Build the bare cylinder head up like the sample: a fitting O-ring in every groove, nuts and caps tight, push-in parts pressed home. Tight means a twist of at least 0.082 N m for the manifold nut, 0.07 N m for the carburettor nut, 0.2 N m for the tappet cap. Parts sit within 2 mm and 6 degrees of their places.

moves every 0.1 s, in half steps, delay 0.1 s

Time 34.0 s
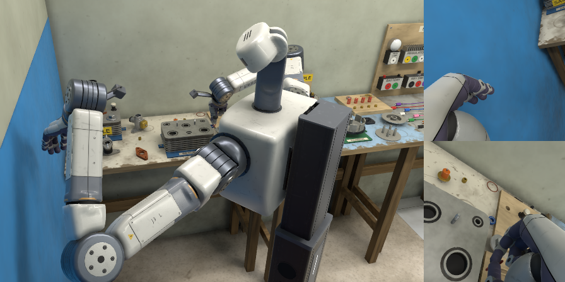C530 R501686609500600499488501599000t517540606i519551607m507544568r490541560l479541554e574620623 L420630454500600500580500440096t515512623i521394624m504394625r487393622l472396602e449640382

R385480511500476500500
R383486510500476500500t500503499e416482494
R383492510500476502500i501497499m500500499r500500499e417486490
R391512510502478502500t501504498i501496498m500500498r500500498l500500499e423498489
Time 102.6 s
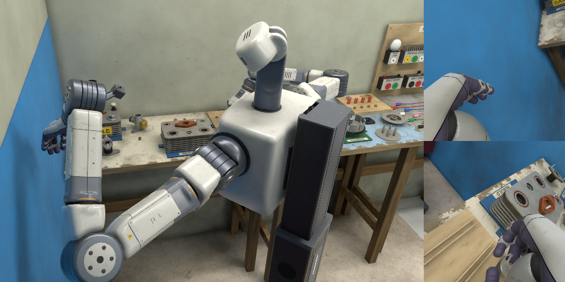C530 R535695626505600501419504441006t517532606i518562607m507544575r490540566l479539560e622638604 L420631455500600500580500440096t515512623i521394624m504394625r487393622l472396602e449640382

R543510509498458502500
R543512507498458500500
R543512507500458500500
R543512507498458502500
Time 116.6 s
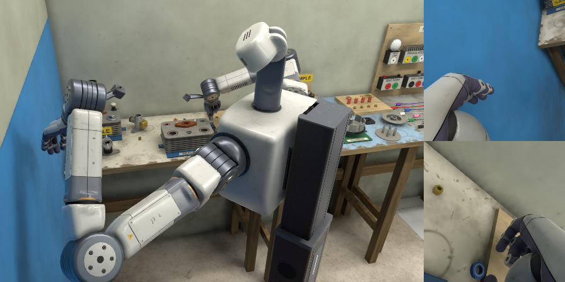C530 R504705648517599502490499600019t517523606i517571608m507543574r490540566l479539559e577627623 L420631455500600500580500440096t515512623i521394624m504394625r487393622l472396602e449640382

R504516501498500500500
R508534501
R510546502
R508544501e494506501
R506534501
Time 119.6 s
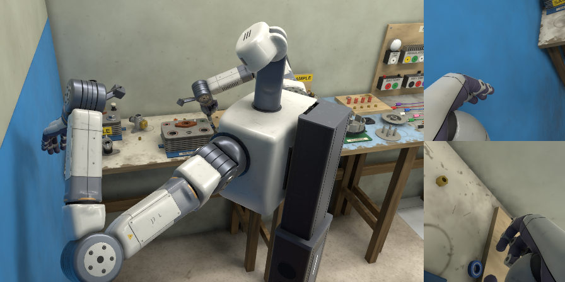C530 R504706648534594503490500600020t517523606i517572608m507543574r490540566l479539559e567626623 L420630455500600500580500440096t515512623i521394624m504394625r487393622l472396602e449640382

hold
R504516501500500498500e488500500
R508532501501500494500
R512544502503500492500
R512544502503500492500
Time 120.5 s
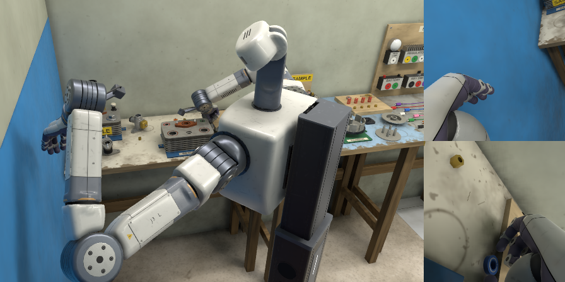C530 R506715649539592505490499599020t517523606i517572608m507543574r490540566l479539559e563629624 L420631455500600500580500440096t515512623i521394624m504394625r487393622l472396602e449641382

hold
hold
Rt500505500i500495500
hold
Rt501504500
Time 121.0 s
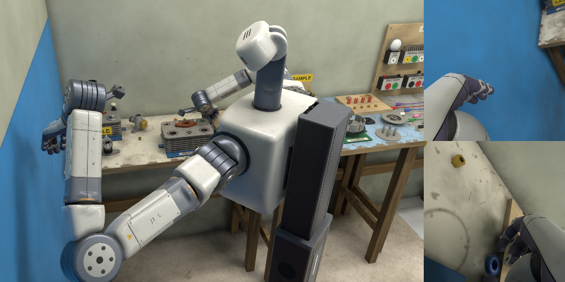C530 R506715649539592506490498599019t517523606i517571608m507543574r490540566l479539559e563630623 L420631454500600500580500440096t515512623i521394624m504394625r487393622l472396602e449641382

Ri501495500
Ri501495500
Rt500497500
Rt500498500i499500500
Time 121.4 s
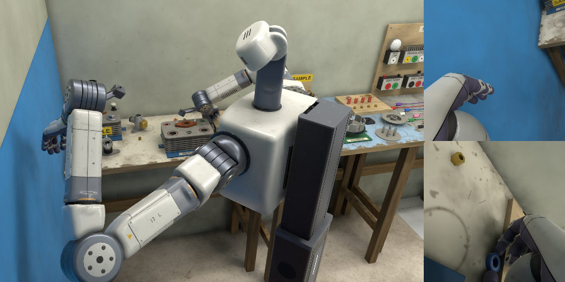C530 R507716649539592505490499599011t518527606i518564608m507543574r490540566l479539559e563630624 L420631455500600500580500440096t515512623i521394624m504394625r487393622l472396602e449641382

Rt500502499i500499499r500500499
Rt500505499i500497499m500500497r500500497l501500497
Rt500503499i500498499
Ri500498500m500500497r500500497
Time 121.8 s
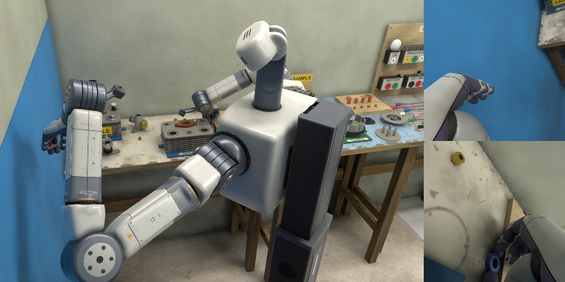C530 R507716649539592505490499600010t517528606i518563607m507543573r490540565l479539559e563630624 L420631455500600500580500440096t515512623i521394624m504394625r487393622l472396602e449641382

Rt500501500m500500497r500501498l500501498
Rr500501498
Rm500501498
hold
R498500500
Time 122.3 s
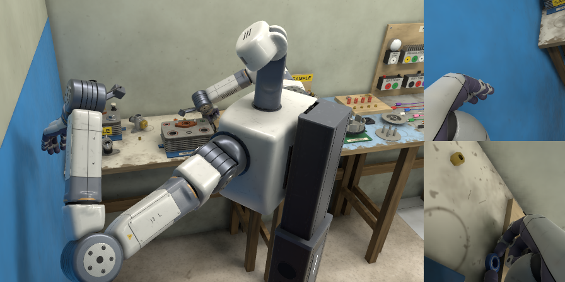C530 R507716649539592505490499600010t517528606i518563608m507544568r490541561l479540555e563630624 L420631454500600500580500440096t515512623i521394624m504394625r487393622l472396602e449641382

R494496497
R490492496
R492486497
R496480499
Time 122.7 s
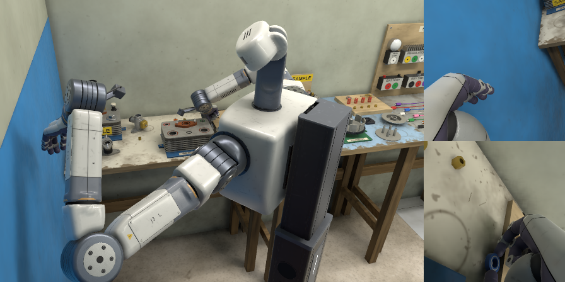C530 R506715648539592505490499600010t518528606i518563608m507544568r490541561l479540555e563629623 L420631455500600500580500440096t515512623i521394624m504394625r487393622l472396602e449641382

R500474500
R500472500
R500482500
hold
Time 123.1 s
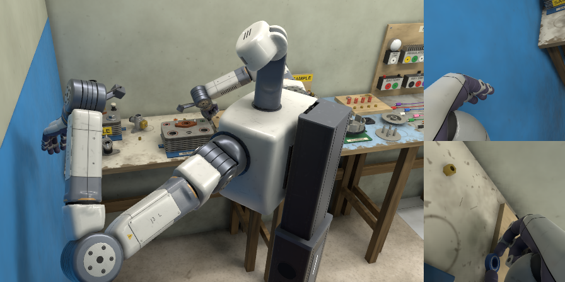C530 R505710648539592505490499600010t518528606i518563608m507544568r490541561l479540555e564628623 L420630455500600500580500440096t515512623i521394624m504394625r487393622l472396602e449641382

hold
R500484500500496500500
R498468498500492500500
R495448491500486500500
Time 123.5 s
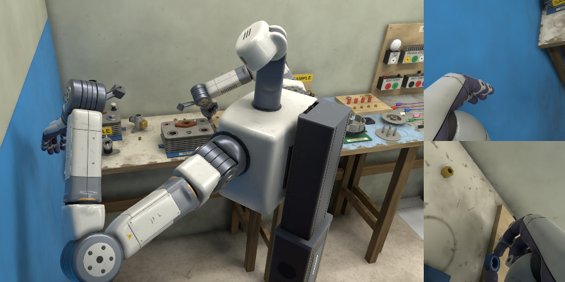C530 R505707648539592506489499599010t518528606i518563608m507544568r490541561l479540555e565627623 L420631455500600500580500440096t515512623i521394624m504394625r487393622l472396602e449641382

R491436480500480500500
R484426461500474500500
R474426439502470500500
R463438419502468500500e490474496
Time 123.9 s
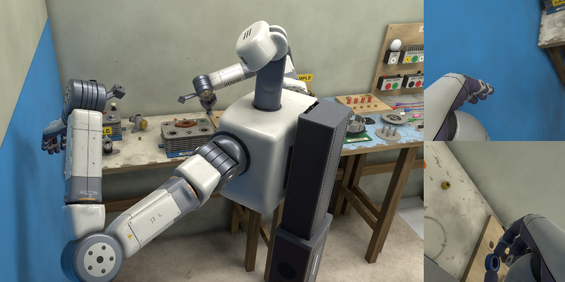C530 R503694643537592512474498596010t518528606i518563608m507544568r490541561l479540555e570623623 L420630455500600500580500440096t515512623i521394624m504394625r487393622l472396602e449641382

R457456405500468498500e468470495
R455474397501468496500t500502499i501496498
R453484395501468496500
R453492395501468494500
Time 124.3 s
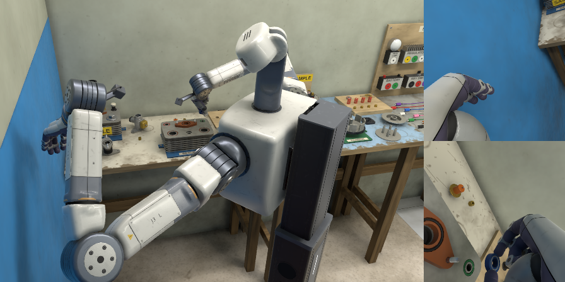C530 R494686624535591521452497588010t518529606i518563607m507544568r490541561l479540555e565618622 L420631454500600500580500440096t515512623i521394624m504394625r487393622l472396602e449640382

R454500401501468494500e427490489
R460514412501472494500e429492488
R467526429501476496500e437502487
R480536454501482496500e453510490
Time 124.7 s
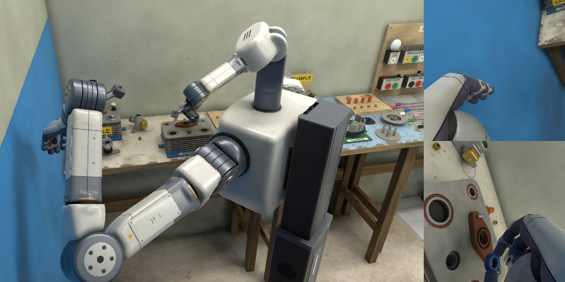C530 R486687605533590530435499576009t518529607i518563607m507544568r490541561l479540555e550616620 L420631454500600500580500440096t515512623i521394624m504394625r487393622l472396602e449640382

R490536476500488498500
R497528493500492500500
R500518498
R500508500
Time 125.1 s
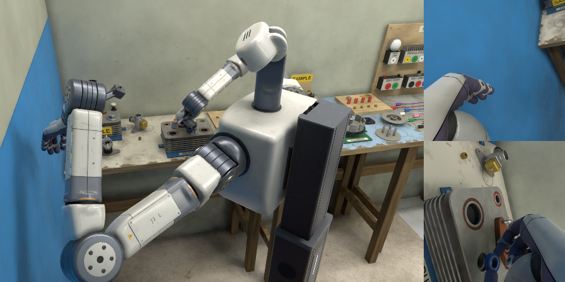C530 R483693601531589533429499570009t518529607i518563607m507544568r490541561l479540555e544618619 L420631455500600500580500440096t515512623i521394624m504394625r487393622l472396602e449640382

R500504500
hold
hold
hold
R500500500496500499500
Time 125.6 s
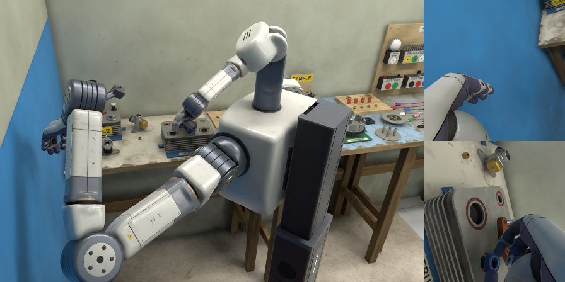C530 R483694601531589533429499570009t518529607i518563607m507544568r490541561l479540555e544619619 L420631455500600500580500440096t515512623i521394624m504394625r487393622l472396602e449640382

R500500502492500499500
R500502502488502498500
R500502502486500500500
R500504502488500498500
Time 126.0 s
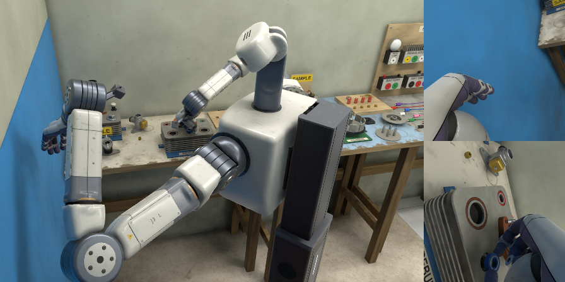C530 R483694601532590528429503570009t518529607i518563607m507544568r490541561l479540555e545619620 L420631454500600500580500440096t515512623i521394624m504394625r487393622l472396602e449640382

R500506502
R500508500
R500508500
R500506500
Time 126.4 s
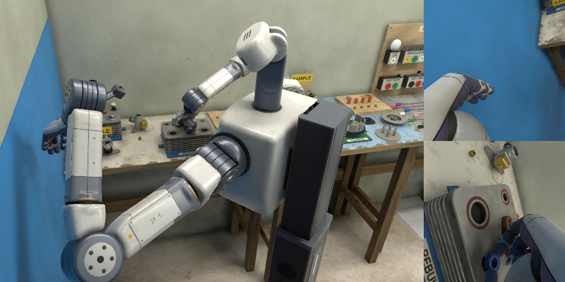C530 R483695601533591524429507570009t518529607i518563607m507544568r490541561l479540555e547620620 L420631455500600500580500440096t515512623i521394624m504394625r487393622l472396602e449640382

Ri500497500
hold
Rt500502499r500501499
R500500500m500500499l500500499
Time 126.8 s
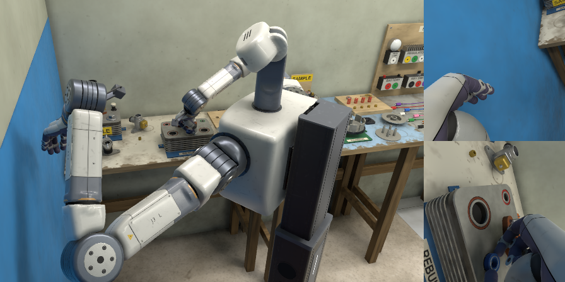C530 R483695601533591524429507570009t518529607i518563607m507544568r490541561l479540555e547620620 L420630454500600500580500440096t515512623i521394624m504394625r487393622l472396602e449640382

Rr500501498
Rm500500498l500501498
Ri501496498
hold
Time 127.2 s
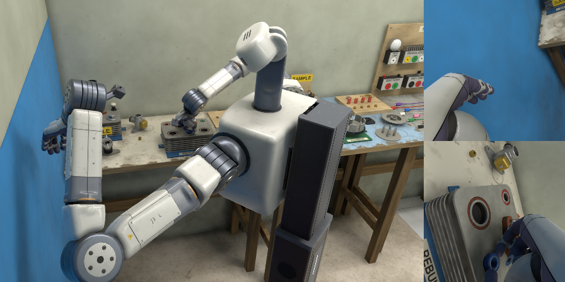C530 R483695601533591524429507570009t518529607i518563608m507544567r490542559l478540554e547620620 L420631454500600500580500440096t515512623i521394624m504394625r487393622l472396602e449640382

hold
R502496500
R502490500t499502498
Rr499500499
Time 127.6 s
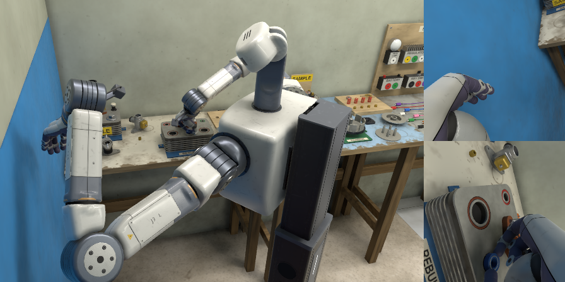C530 R483695601533591524429507570009t518529607i518563608m507544566r490542559l478541553e547620620 L420631455500600500580500440096t515512623i521394624m504394625r487393622l472396602e449640382

hold
R500498500m500500499
hold
hold
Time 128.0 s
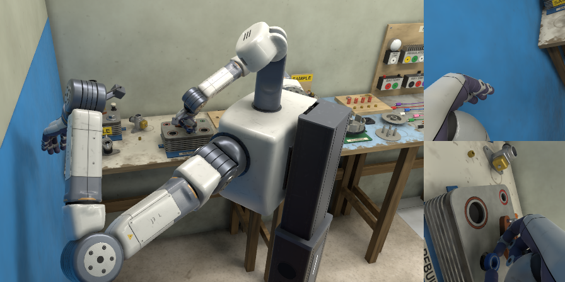C530 R484694601533591524429507570009t518529606i518563608m507544565r490542558l478541553e548619620 L420631455500600500580500440096t515512623i521394624m504394625r487393622l472396602e449640382

R500502500500500502500
R498504500497500504500
R498506500
R498506500498500502500
R500506500
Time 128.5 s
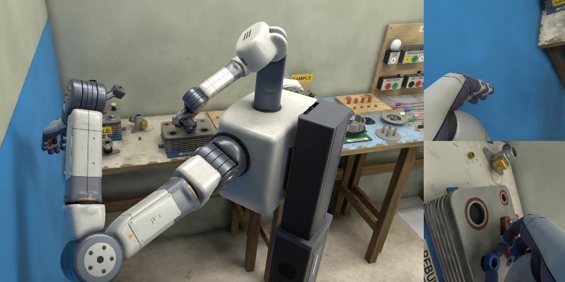C530 R483695601531592523429507570009t518529606i518563608m507544565r490542558l478541553e548620620 L420630455500600500580500440096t515512623i521394624m504394625r487393622l472396602e449640382

R500506500
R500506500
hold
R500500500t500503499r500501499
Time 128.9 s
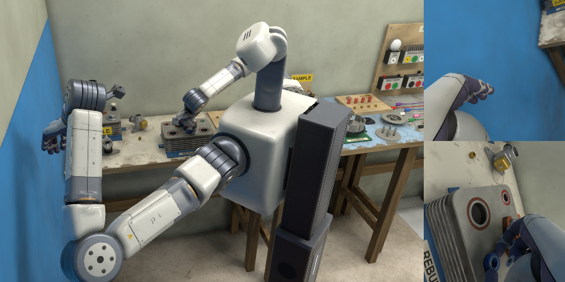C530 R483695601531592522429507570009t518529606i518563607m507544565r490542558l478541553e548620621 L420630454500600500580500440096t515512623i521394624m504394625r487393622l472396602e449640382

Rl500500499
hold
Rt500503498
hold
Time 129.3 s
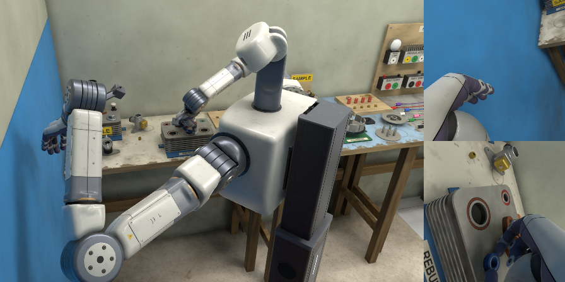C530 R483695601531592522429507570009t518529607i518563608m507544565r490542557l478541552e548620621 L420631455500600500580500440096t515512623i521394624m504394625r487393622l472396602e449640382

hold
hold
R500504500
hold
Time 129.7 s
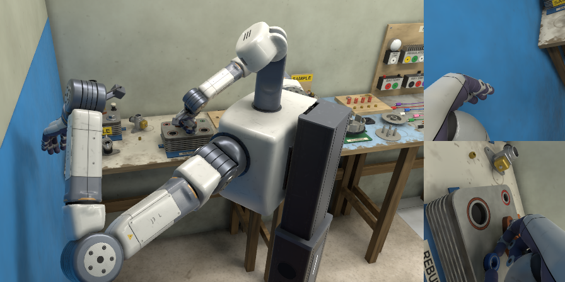C530 R483695601531592522429507570009t518530607i518563608m507544565r490542557l478541552e548620621 L420630454500600500580500440096t515512623i521394624m504394625r487393622l472396602e449640382

R500506500
R500508500
hold
hold
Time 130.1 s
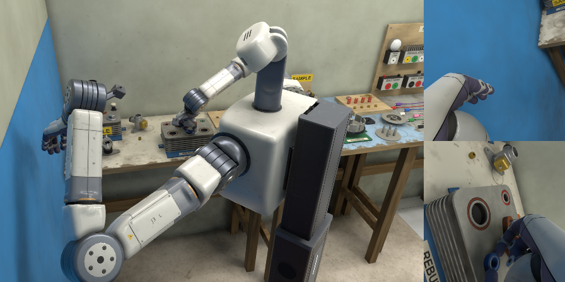C530 R483696601531592523429506570009t518530607i518563607m507544565r490542557l478541552e548621621 L420630454500600500580500440096t515512623i521394624m504394625r487393622l472396602e449640382

R500506500
R502502502
hold
R500502500
R500500498
